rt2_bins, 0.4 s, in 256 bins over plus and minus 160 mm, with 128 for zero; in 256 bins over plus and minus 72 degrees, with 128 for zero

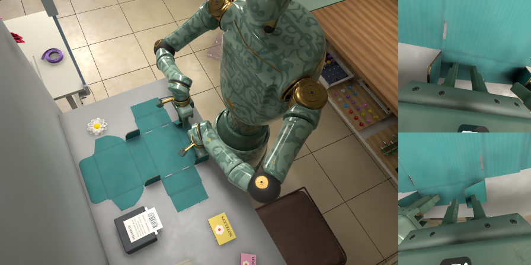R 366 -29 59, 2 20 -98, -8 -98 -20, 30. L 377 92 17, 0 -13 -99, -8 -99 13, 30. Base. Camera 688 478 1117, -30 -36 -88, -85 51 8

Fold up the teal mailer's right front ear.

0 128 130 100 130 128 128 185 128 128 128 128 128 128 184 128 128 128
